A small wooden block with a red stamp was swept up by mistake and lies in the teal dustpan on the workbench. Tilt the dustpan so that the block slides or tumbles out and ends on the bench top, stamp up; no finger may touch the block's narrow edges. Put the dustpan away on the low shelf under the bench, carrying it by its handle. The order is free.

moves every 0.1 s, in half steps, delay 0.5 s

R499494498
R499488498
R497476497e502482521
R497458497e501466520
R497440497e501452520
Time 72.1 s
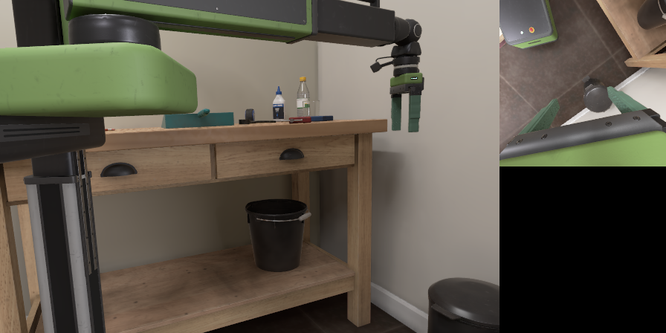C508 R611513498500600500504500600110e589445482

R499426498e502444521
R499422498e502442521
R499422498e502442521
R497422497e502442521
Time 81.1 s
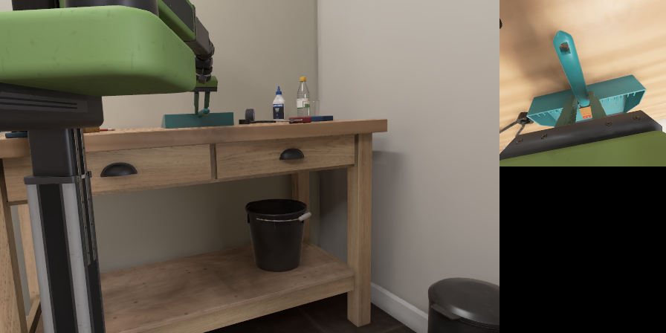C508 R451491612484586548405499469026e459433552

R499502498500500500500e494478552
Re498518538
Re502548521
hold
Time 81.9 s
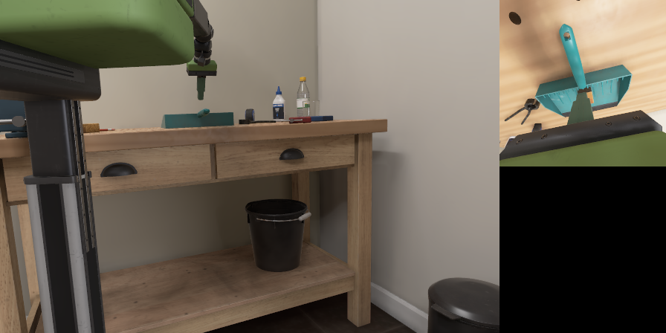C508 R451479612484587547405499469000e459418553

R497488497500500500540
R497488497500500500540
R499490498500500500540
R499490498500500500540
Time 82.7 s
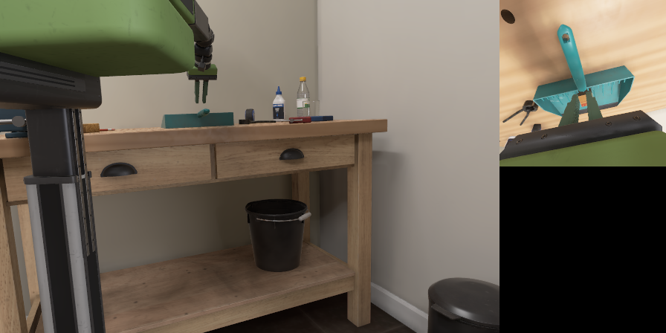C508 R451481612483585549405499469032e460423551

hold
hold
hold
hold
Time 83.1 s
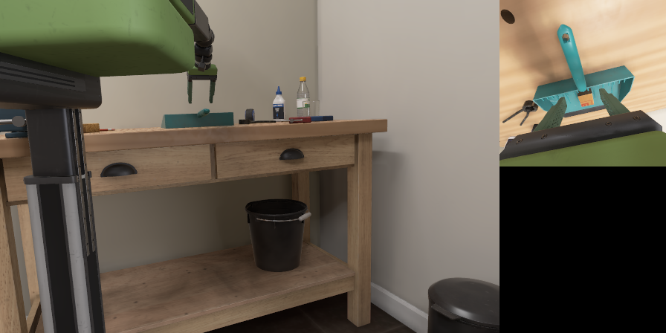C508 R451481612483585549405499469081e460423551

R500490497
R500496497e501508526
R499512498e501522526
R499530498e499540527
R499548498e499552530
R499558498e499558533
R499560498e497558534
R499554498e499558530
R499542498e503558519
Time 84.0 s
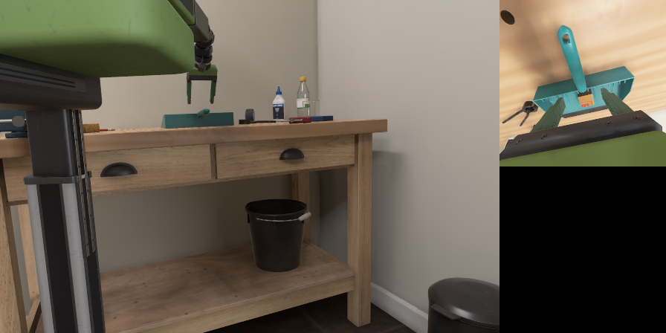C508 R451482612483586549405499469082e460424551

R499522498e501538517
hold
hold
hold
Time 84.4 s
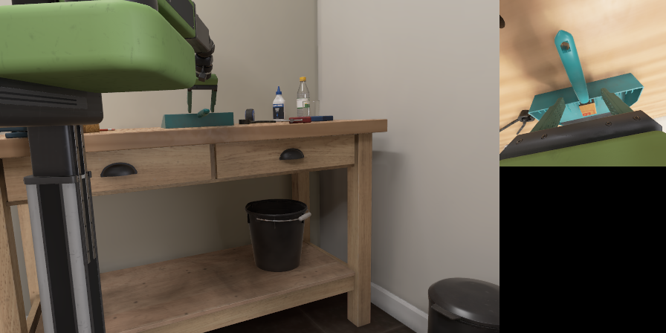C508 R451492612483586548405499469082e460433552

hold
hold
R497490497500500500460
R497490497500500500460
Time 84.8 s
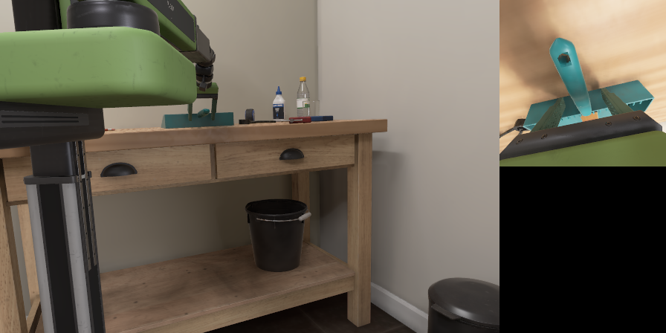C508 R451499612483586549405499469082e460440551

R497490497500500500460
R500488500502500499460
R500488500502500499460
R497490497500500500460
R497490497500500500500
hold
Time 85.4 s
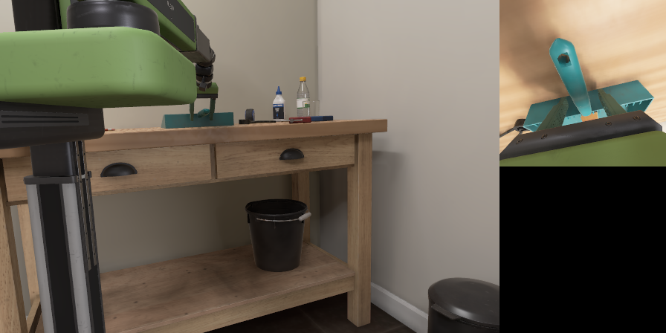C508 R451499612483586549405499469061e460440551

hold
hold
R499488498
R499480498e502492524
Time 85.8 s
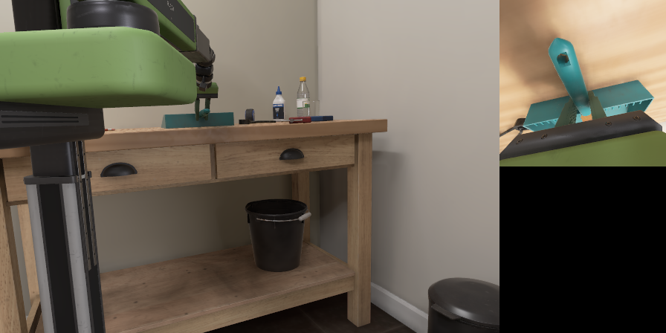C508 R451499612483586549405500469026e460440551

R499468498e502480524
R499452498e502464524
R499434498e503454519
R499420498e505446512
R499410496e506442508
R499412496503500500500e506442508
R500416494e504442515
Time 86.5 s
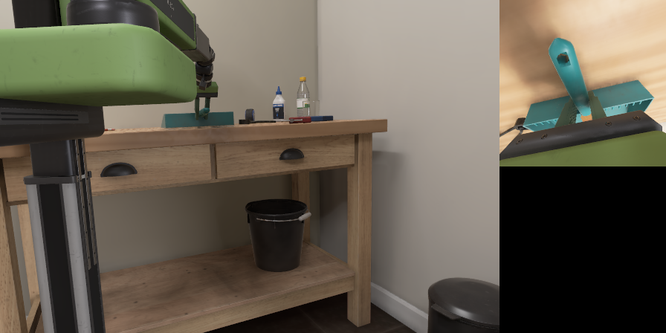C508 R451497612484586548405499469026e459438552

R497418497500500500500e504442520
R499418498e504442520
R497418500e502442521
R497420497e502442521
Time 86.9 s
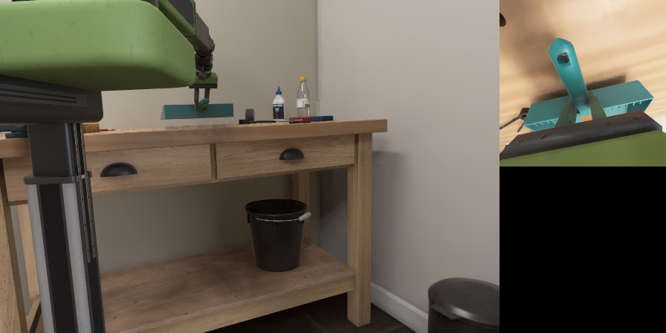C508 R451488612483585550405499469026e460431551

R497420497e502442521
R497418497e502442521
R497418497e502442521
R500418497e502442521
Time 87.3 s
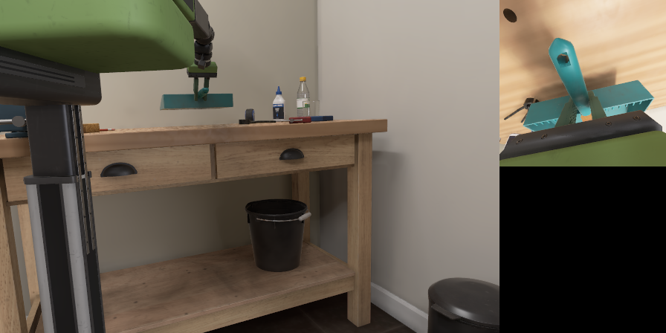C508 R451476612483585550405499469026e460418550

R500420497e502442524
R499422498e502442524
R497426497e500442528
R497436497e499446533
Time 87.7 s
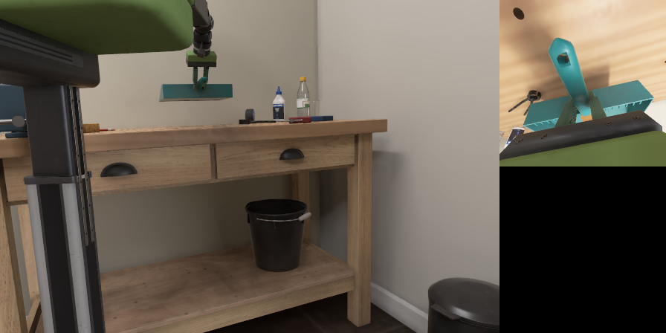C508 R451468612483585550405499469026e460410550

R497450497e500460531
Re500480531
hold
hold
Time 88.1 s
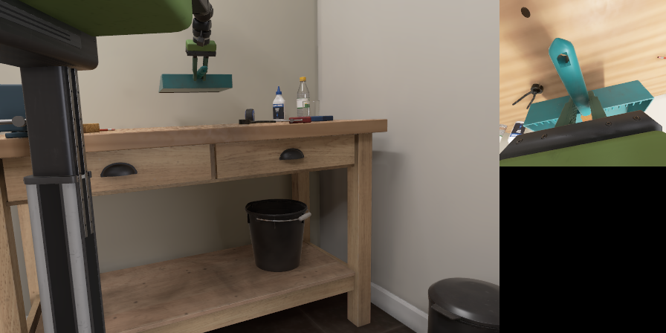C508 R451456612483585550405499469026e460398550

hold
R501492486497502500500
R508500469489504496500
R511512448479506494500
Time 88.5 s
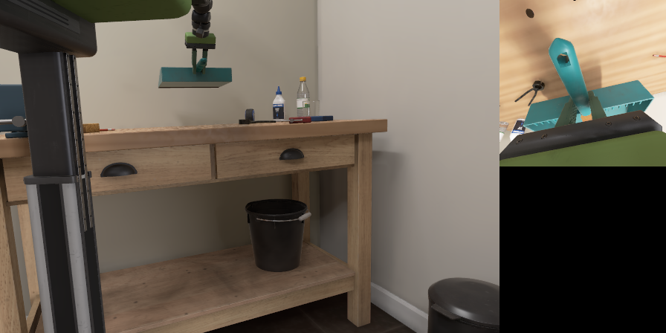C508 R451452612483586549405499469026e460393551

R519518429471508490500
R521518419467508489500
R523516413464508488500
R519512408463508490500
R515508403461506491500
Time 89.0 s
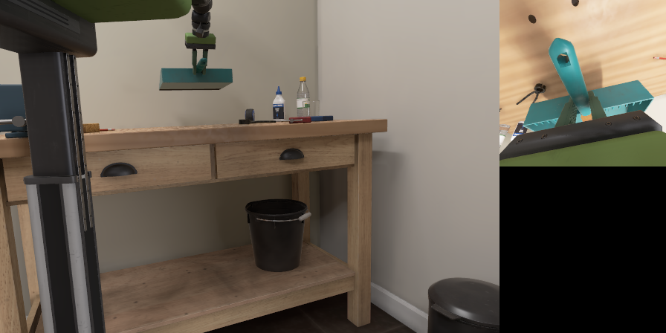C508 R452454610485588545405499470026e459393551

R515502409464506491500
R514496415467504491500
R512492430474502494500
R507490447481502496500
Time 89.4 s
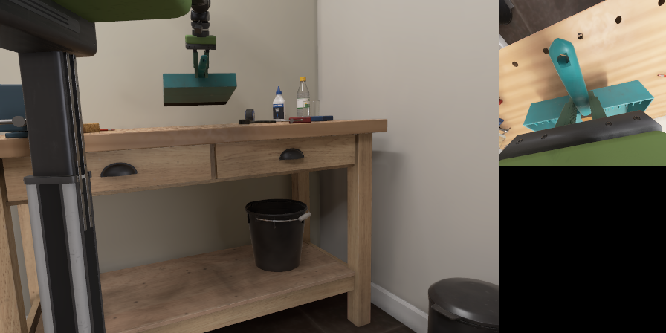C508 R456459597493596527403500475026e458393550

R504488465487502498500
hold
hold
hold
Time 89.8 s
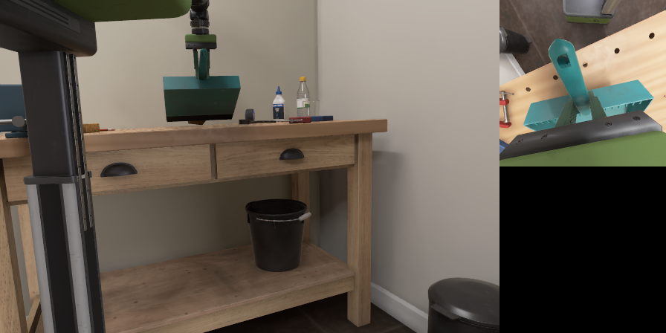C508 R458461583499600506402500478026e457393550

hold
R514488486506504500500
R537488469508510501500
R569488458517522501500
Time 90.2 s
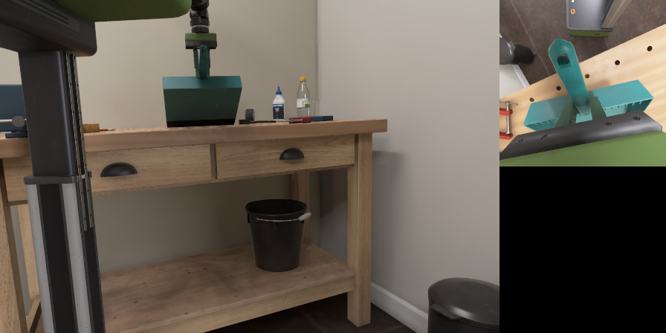C508 R459461577500600498402500479026e457393550

R595486451523530502500
R610484457528534502500
R620482462530536501500
R624480464528536500500
R629478464529538497500
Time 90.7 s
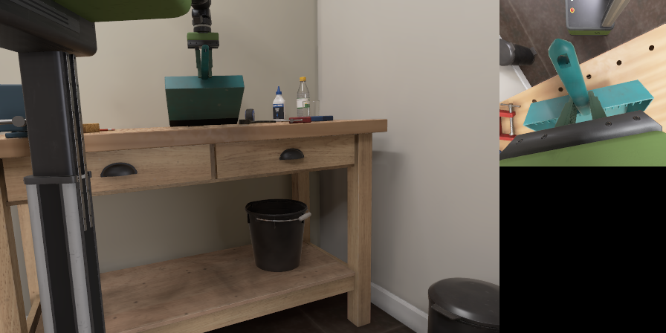C508 R463461575500600500402500482026e459393547

R630476458527538495500
R628476450525540495500
R627474445523540493500
R623476438520540493500
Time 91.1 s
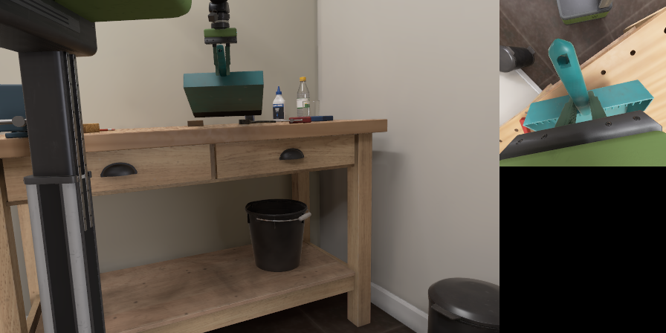C508 R484460567500599517400500504026e477393528

R622476434519538492500
R620476425516538491500
R617476415514538491500
R610476413514536491500
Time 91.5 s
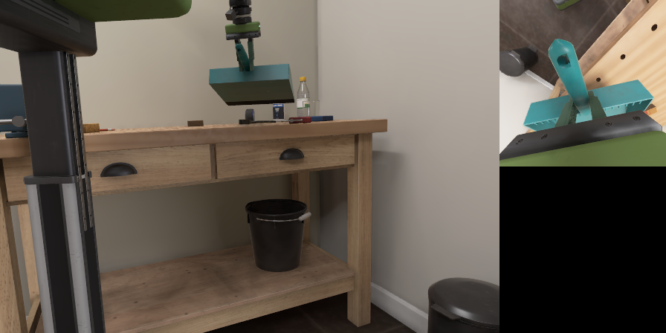C508 R503458561507596529403500524026e488393516

R606476408514536491500
R603476405512536490500
R593478406511534491500
R582480408508530491500
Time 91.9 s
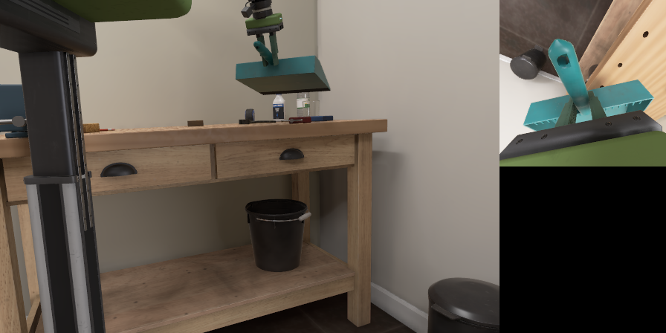C508 R523456550518592535411500545026e498393502

R565482425506524492500
R549484443505518493500
R527486467
hold
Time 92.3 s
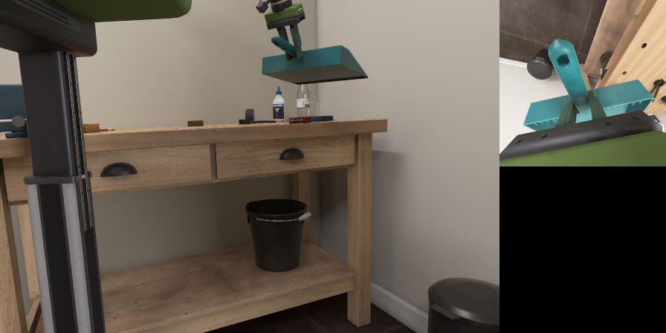C508 R542453535529588536423500563026e506393488

R496490485
R490492488
hold
R488492489
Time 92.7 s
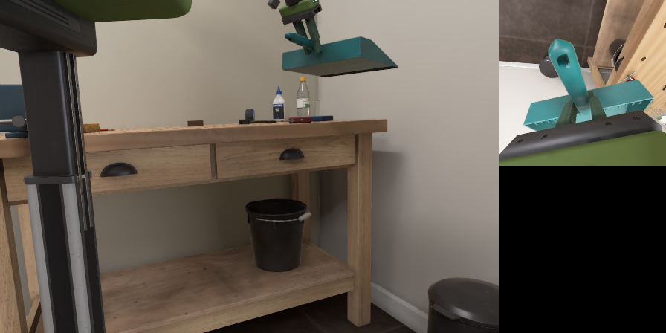C508 R554451524537586534432500574026e512393478

R494492487502502496500
R494496487
R494504487e494514515
R491512489e494522515
R490522488e494530515
R490530488e494538515
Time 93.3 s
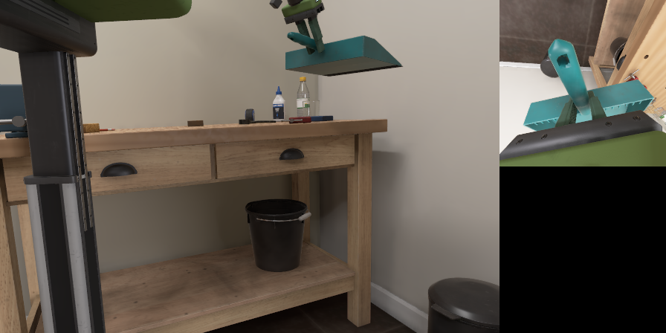C508 R554452524538586534433500574026e512393478

R490538488e496546514
R491546489e497552515
R491554489e499556517
R491562489e501558520
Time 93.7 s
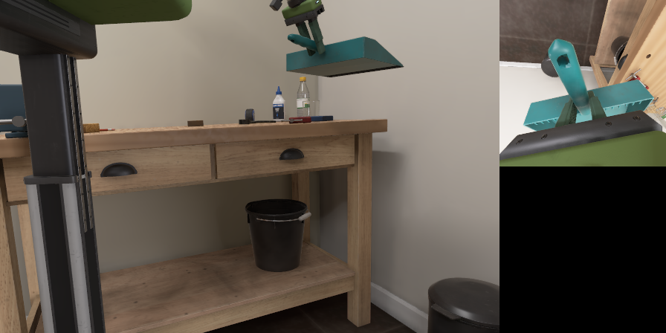C508 R555453524539586534433501575026e512395478

R491562489e502558521
R494560492e502558521
R495560494e502558521
R496558495e501558520
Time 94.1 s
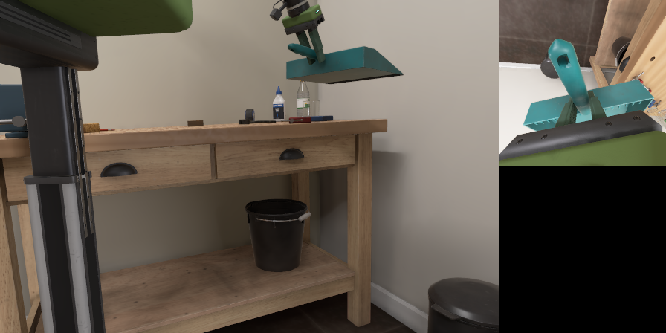C508 R554460523538586534433501575026e512402478

R496560495e502558521
R498558494e502558521
R498558494e502558521
R496558495e502558521
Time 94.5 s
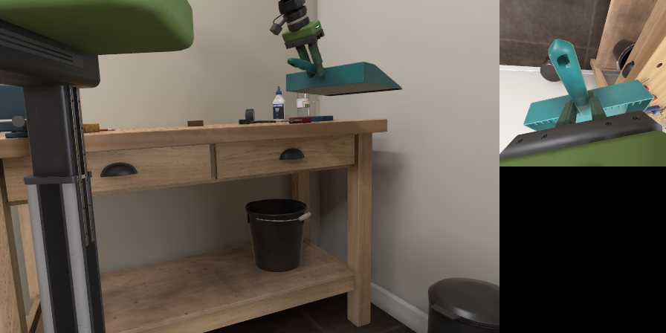C508 R554472523537587533433501574026e512414478

R496558495e502558521
R496558495e502558521
R497560497e502558521
R497560497e502558521
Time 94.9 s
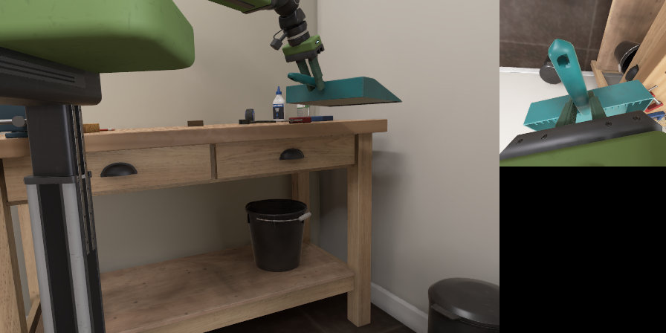C508 R554481523537587533433501574026e512422478

R497558497e501558520
R497558497e502558521
R497558497e502558521
R497560497e502558521
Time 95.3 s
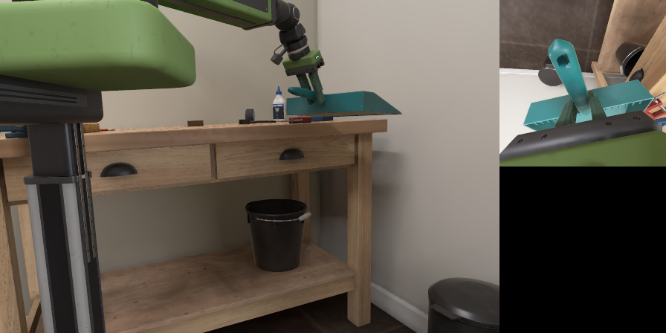C508 R554491523537587533433501574026e512432478

R497560497e502558521
R497560497e504558520
R499558498e504558520
R499558498e504558520
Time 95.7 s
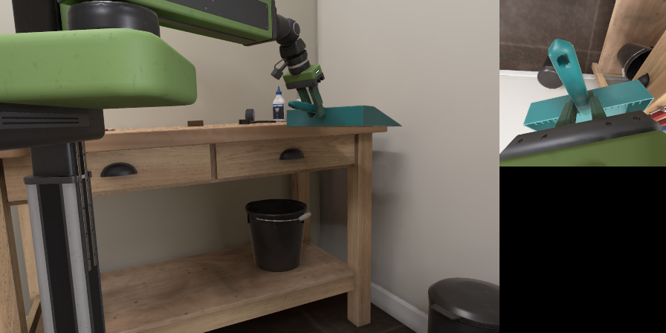C508 R554501522537587533433501574026e512442478

R499558498e504558520
R499560498e504558520
R499558498e504558520
R499558498e504558520
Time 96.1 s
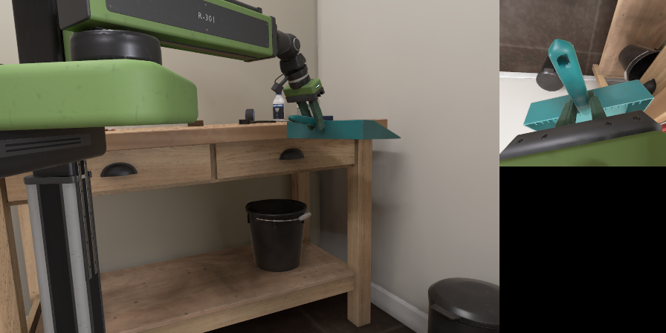C508 R553511522537587532433501574026e512452478

R499558498e504558520
R499560498e504558520
R499560498e504558520
R499558498e504558520
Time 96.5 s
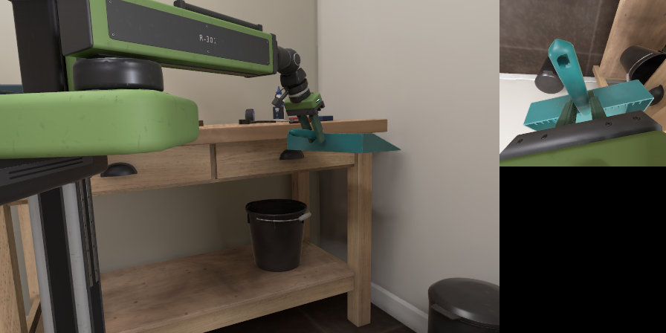C508 R553522522537587533433501574026e512464478

R499558498e503558519
R500556500e503558519
R499554498e501558517
R499548498e498558513
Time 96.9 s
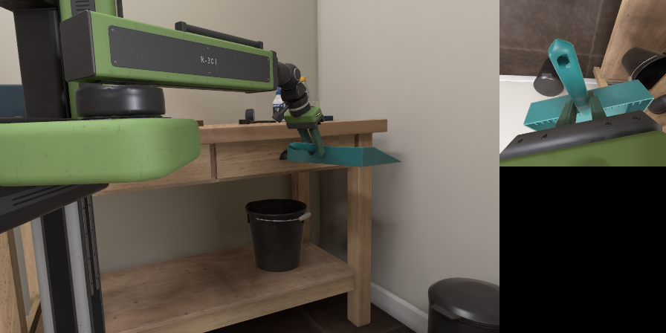C508 R553531522537587533433501574026e512472478

R499540498e498552513
R497528497e498540513
R496518493e498526513
R495506491
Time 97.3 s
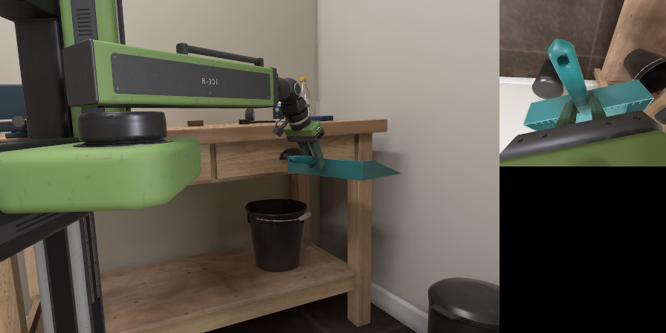C508 R553541522537587533433501574026e512482478

hold
R495494494
hold
hold
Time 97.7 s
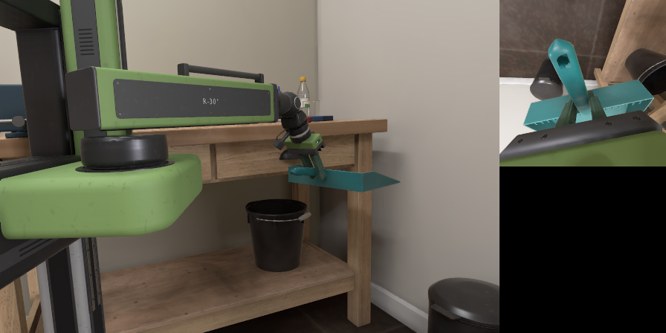C508 R554549523539586534433501575026e512491478

hold
hold
R494494492
R494498492
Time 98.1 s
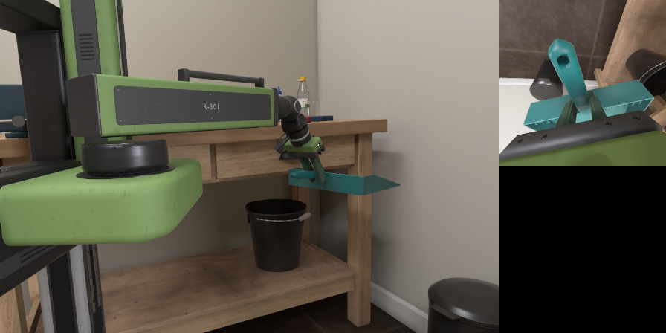C508 R554551523538586534433501575026e512493478

R495506494e498514513
R495514494e498522513
R495524494e498532513
R495532494e498540513
R495540494e498548513
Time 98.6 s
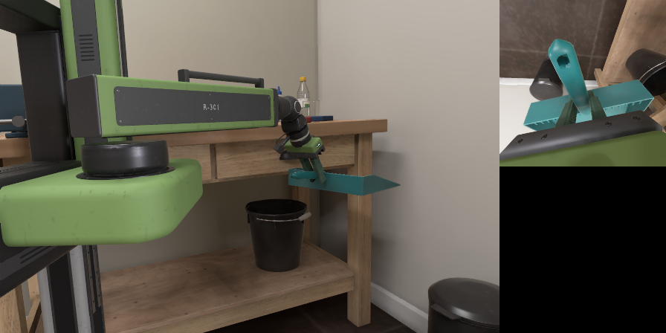C508 R554551523539586534433501575026e512493478

R495548494e500554513
R495556494e502556514
R495562494e504558517
R496564495e505558519
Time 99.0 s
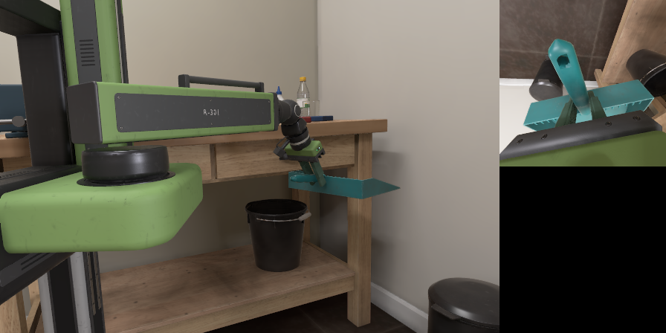C508 R554555523539586534433501575026e512496478

R497562497e505558519
R500558500e504558517
R501558502e505558519
R501558502e504558517
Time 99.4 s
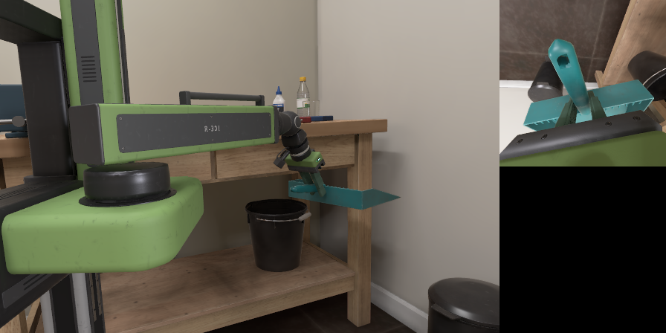C508 R554565523538586533433501574026e512507478

R500560500e505558519
R500560500e505558519
R501560502e505558519
R501556502e504558517
